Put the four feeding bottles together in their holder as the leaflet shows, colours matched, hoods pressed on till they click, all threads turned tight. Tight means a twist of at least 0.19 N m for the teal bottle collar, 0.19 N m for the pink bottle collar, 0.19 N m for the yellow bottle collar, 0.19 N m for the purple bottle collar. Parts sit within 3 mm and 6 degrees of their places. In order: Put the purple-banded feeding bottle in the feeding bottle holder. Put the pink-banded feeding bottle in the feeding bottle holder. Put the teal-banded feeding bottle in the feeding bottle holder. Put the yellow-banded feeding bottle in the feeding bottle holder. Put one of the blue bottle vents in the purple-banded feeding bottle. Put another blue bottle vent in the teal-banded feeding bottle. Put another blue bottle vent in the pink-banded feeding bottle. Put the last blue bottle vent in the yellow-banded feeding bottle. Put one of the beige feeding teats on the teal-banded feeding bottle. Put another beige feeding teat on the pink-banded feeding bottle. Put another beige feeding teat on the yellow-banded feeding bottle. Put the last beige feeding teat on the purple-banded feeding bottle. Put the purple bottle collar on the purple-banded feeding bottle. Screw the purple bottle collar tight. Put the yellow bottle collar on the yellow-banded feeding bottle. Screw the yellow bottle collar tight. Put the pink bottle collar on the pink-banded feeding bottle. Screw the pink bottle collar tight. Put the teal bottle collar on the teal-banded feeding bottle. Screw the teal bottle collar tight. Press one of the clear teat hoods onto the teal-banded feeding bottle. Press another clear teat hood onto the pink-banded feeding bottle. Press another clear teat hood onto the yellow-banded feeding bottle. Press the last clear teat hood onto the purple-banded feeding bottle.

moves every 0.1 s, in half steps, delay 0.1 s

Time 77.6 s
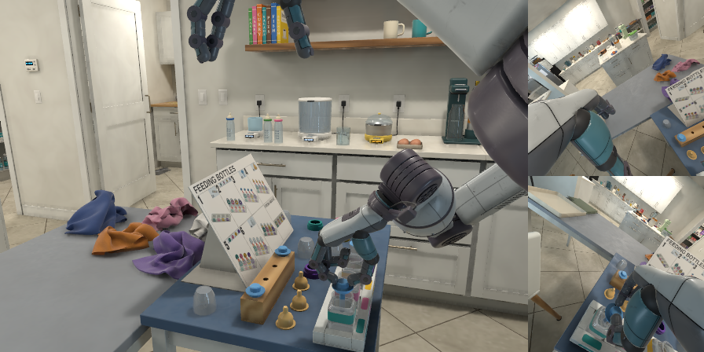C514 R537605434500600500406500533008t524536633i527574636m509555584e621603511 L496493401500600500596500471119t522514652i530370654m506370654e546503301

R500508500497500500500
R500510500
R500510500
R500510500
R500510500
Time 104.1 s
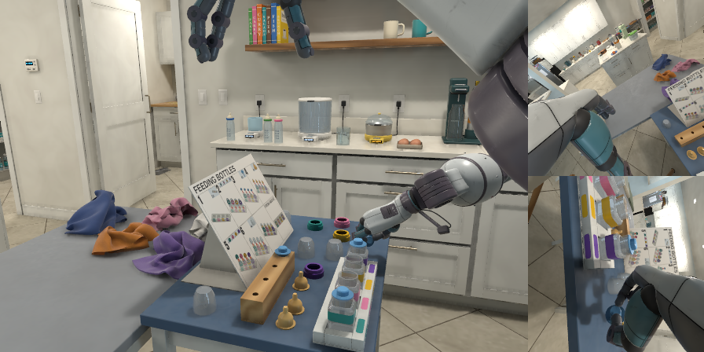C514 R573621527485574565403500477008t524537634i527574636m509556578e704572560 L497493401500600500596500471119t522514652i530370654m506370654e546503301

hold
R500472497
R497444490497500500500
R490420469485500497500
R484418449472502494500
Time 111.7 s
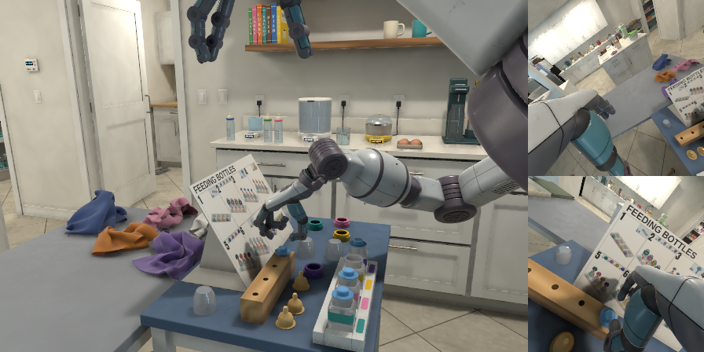C514 R510610502500600500405500532025t524526633i525589636m509554593e636595534 L497493401500600500596500471119t522514652i530370654m506370654e546503301

hold
R500518500t500502500i500498499
R500532500t500505500i500494499
R502538499
R500528500t500504500i501495500
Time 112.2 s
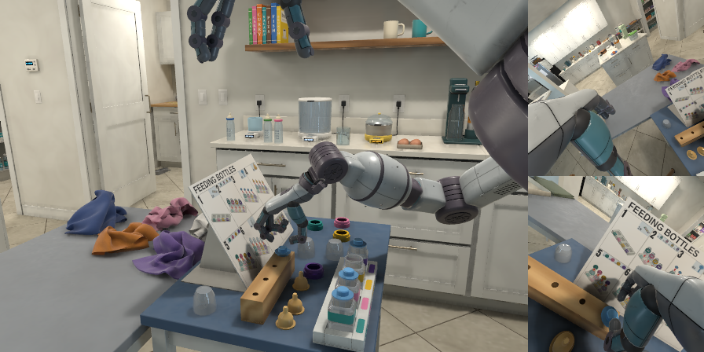C514 R510615502500600500405500532021t524529633i525586635m509554593e638596533 L497493401500600500596500471119t522514652i530370654m506370654e546503301

R500516500i501496500
Rt500502500i501496500
Rt500502500i500496500
Rt500503500i500496500
Rt500504500i500496500
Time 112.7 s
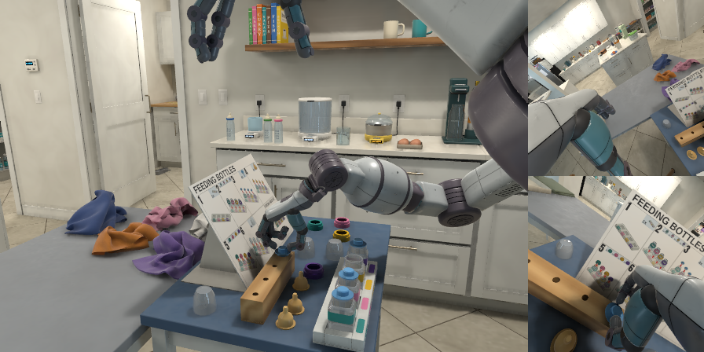C514 R510617502500600500405500533012t524534633i526579635m509554593e639597533 L497493401500600500596500471119t522514652i530370654m506370654e546503301

Rt500504500i501496500
Rt500504500i501496500
Rt500498500i500501500
Rt500500499i500499499m500500499
Rt500502499i500498499m500500496
Rt500504499i500496499
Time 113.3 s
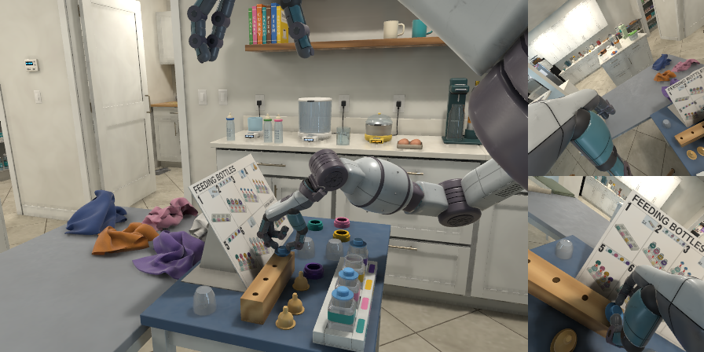C514 R510617502500600500405500533009t524536633i527576635m509554592e639597533 L497493401500600500596500471119t522514652i530370654m506370654e546503301

Rt500503499m500500496
Rt500501500i500499500m500499500
Rt500499500i500501500m500500502
Rm500500503
Rt500498500i500502500
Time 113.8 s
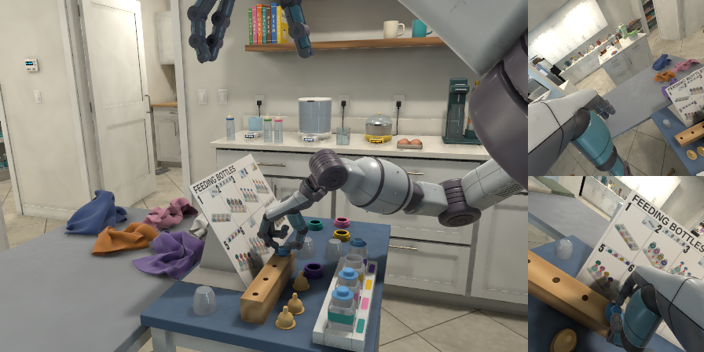C514 R510617502500600500405500533008t524536633i527576635m509554590e639597533 L497493401500600500596500471119t522514652i530370654m506370654e546503301

Rt500498500i500502500
Rt500498500i500502500
Rt500495500i499507500m500500501
Rt500491502i499510500
Rt500492500i499510500
Rt500496500i499507500m500500501
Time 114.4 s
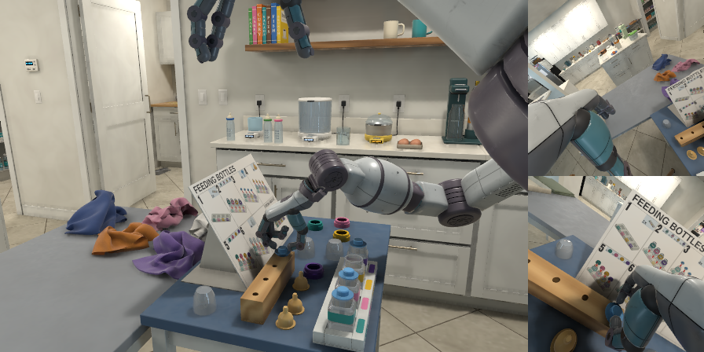C514 R510617502500600500405500533021t524529634i526585635m509554592e639597533 L497493401500600500596500471119t522514652i530370654m506370654e546503301

hold
hold
hold
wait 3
R500488500
R500464500
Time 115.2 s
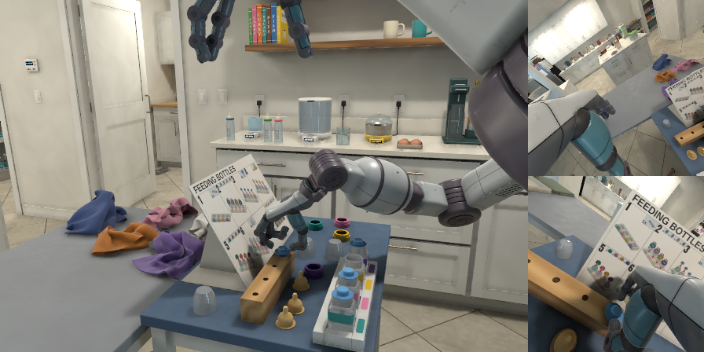C514 R510616502500600500405500533025t524527633i525590635m509554593e638597533 L497493401500600500596500471119t522514652i530370654m506370654e546503301

R500448500
R500450500
R502466499e488484510
R500482500
hold
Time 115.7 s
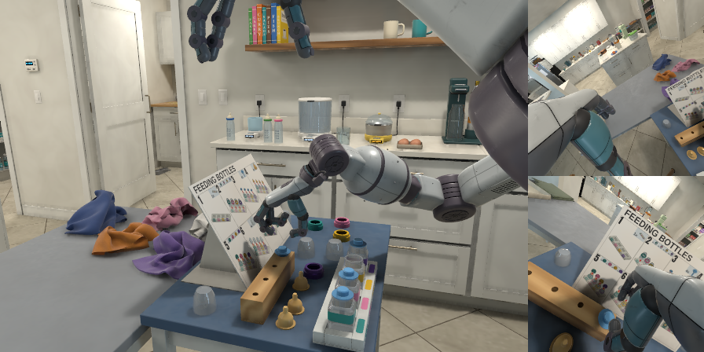C514 R510607502500600500405500533025t524527633i525590635m509554593e635593535 L497493401500600500596500471119t522514652i530370654m506370654e546504302

hold
hold
R499518498t500502500i500498500
R499534498t500505500i500495500
R500542500
R498534501t500504500i501495500
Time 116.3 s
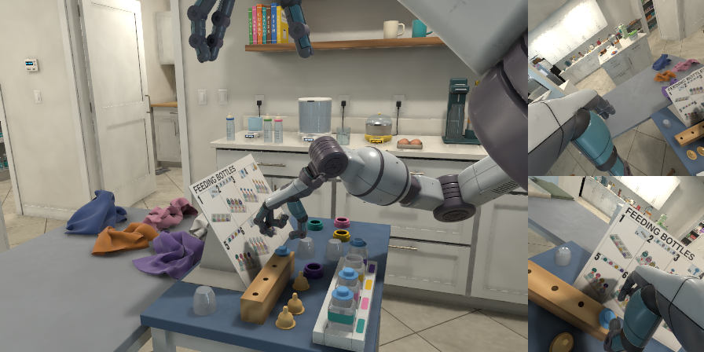C514 R510612502500600500405500532019t524530633i525586635m509554593e637595534 L497493401500600500596500471119t522514652i530370654m506370654e546504302

R500532500i501495500
R500528500i501495500
Rt500502500i501495500
R500504500t500503500i500496500
Rt500504500i500496501
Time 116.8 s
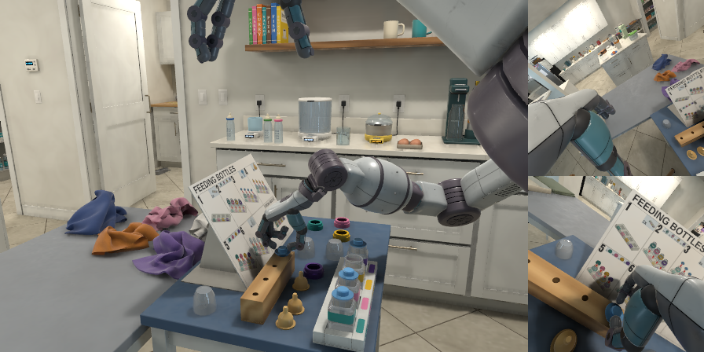C514 R510617502500600500405500533013t524533633i527579635m509554593e638597533 L497493401500600500596500471119t522514652i530370654m506370654e546503302

Rt500504500i500496501
Rt500504500i501495500
Rt500499500i500499500
Rt500500499i500498499m500500499
Rt500502498i500497498m500500496
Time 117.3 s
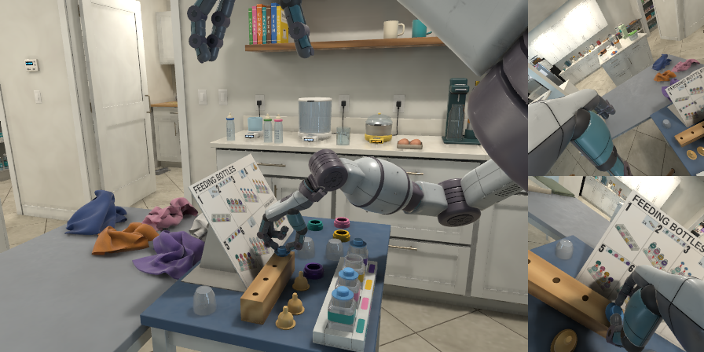C514 R510617502500600500405500533009t524536634i527575636m509554593e638597533 L497493401500600500596500471119t522514652i530370654m506370654e546503302

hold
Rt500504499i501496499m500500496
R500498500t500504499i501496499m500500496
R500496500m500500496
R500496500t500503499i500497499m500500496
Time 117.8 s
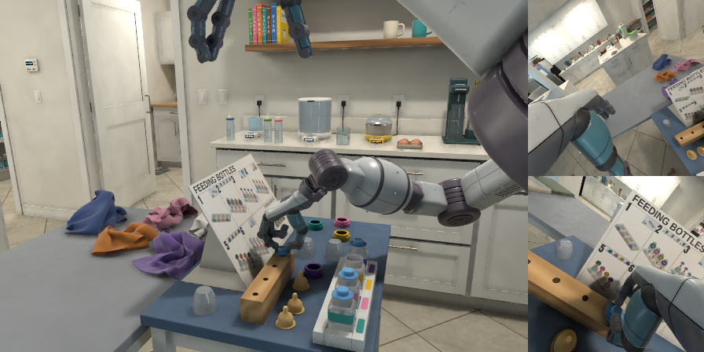C514 R510617502500600500405500533008t524536633i527574636m509554586e638597533 L497493401500600500596500471119t522514652i530370654m506370654e546503302

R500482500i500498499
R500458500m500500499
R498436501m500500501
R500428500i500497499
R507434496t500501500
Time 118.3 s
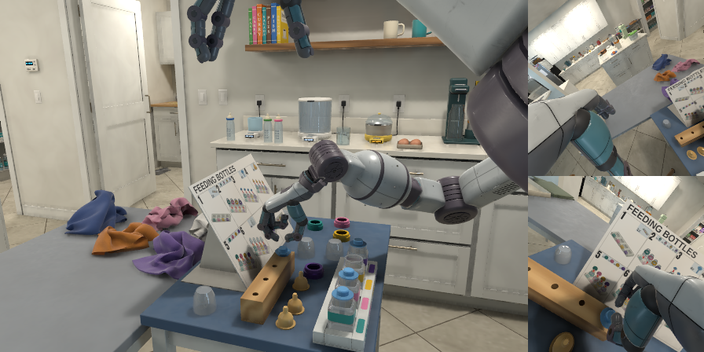C514 R510608502500600500405500533004t524539632i527573635m509554584e635594534 L497493401500600500596500471119t522514652i530370654m506370654e546503302

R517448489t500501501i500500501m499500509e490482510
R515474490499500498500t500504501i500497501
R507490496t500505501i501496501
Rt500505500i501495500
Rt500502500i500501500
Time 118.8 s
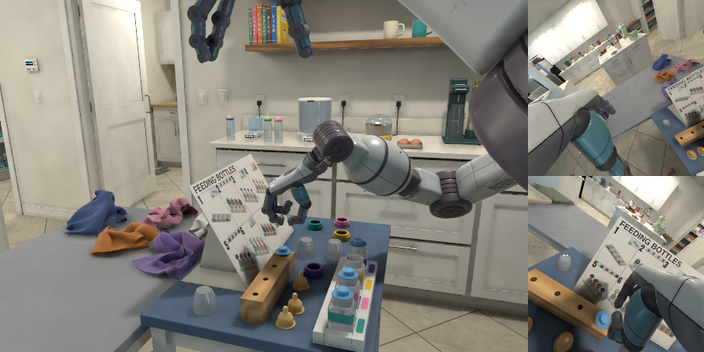C514 R512599500500600499405500533000t524543633i528569636m508554593e634591535 L497493401500600500596500471119t522514652i530370654m506370654e546503301

R496504501t500497500i499508500
R490510500t500493500i498512500
R488528504t500490500i498513500
R489546509t500489502i498511500
R494554508t500492501
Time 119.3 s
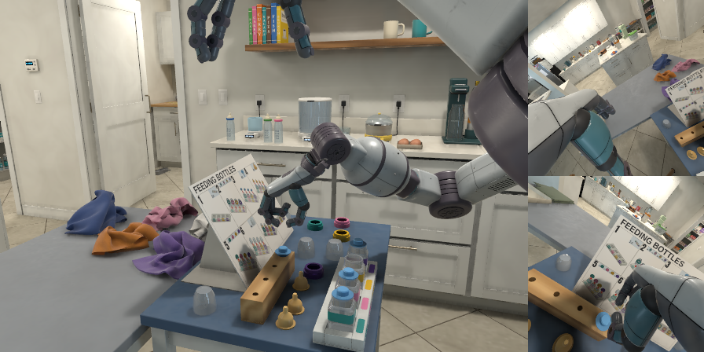C514 R510603501500600499405501532011t524537633i526581636m508554593e634593534 L497493401500600500596500471119t522514652i530370654m506370654e546503301

R498546504t500496500
R500530500
R500512500501500502500i500500499
hold
hold
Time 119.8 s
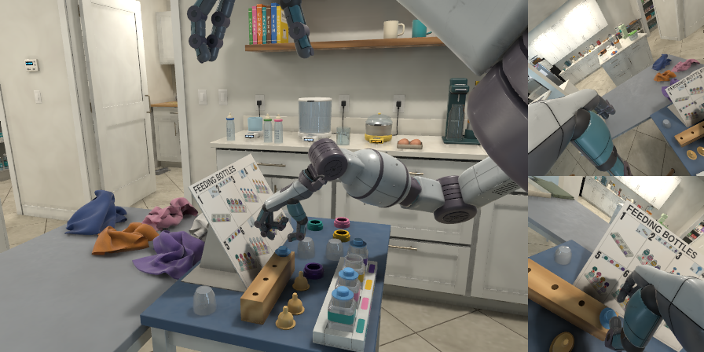C514 R510611502500600500405500533019t524531634i525585635m508554593e636595534 L497493401500600500596500471119t522514652i530370654m506370654e546503301

hold
R502502499
R503506497
R504510499
R503510500
R502510499
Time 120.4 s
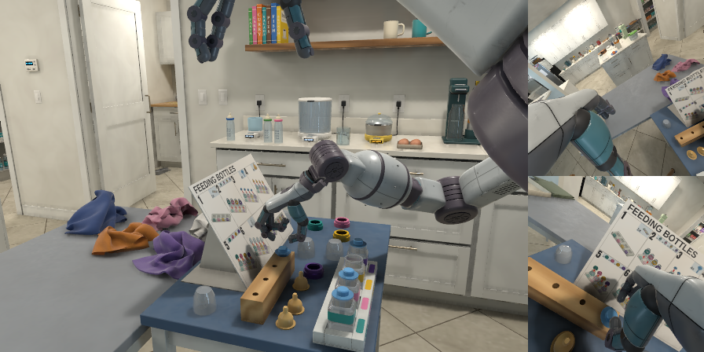C514 R510612502500600500405500533019t524531634i525585635m508554593e637596533 L497493401500600500596500471119t522514652i530370654m506370654e546503302

R500510500
R500512500
R500510500
R500510500
R500510500
